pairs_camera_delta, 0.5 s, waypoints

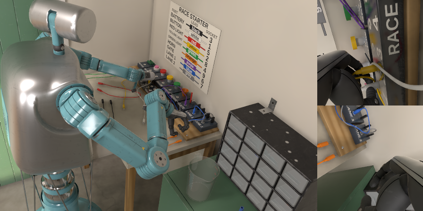R 95 127 1331, 18 95 26, 79 -29 54, 12, tips 18 28 107, 17 66 108, 6 44 75. L -74 -168 1858, -21 -1 98, -97 13 -20, 0, tips 15 -36 106, 19 -56 109, 7 -45 63. Base. Camera 994, 9 -81 -58

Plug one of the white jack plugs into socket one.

R: position x=+0 y=-1 z=+0 rotation rx=+0.0 ry=+0.1 rz=-0.1 grip=+1 thumb thumb_x=+0 thumb_y=-1 thumb_z=+0 index index_x=+0 index_y=+0 index_z=+0 | L: rotation rx=+0.2 ry=-0.2 rz=+0.3 grip=-1 thumb thumb_x=+3 thumb_y=-7 thumb_z=-4 index index_x=+1 index_y=+7 index_z=-6 middle middle_x=+0 middle_y=+1 middle_z=+4 | base forward=+0 left=+0 turn_left=+0.0
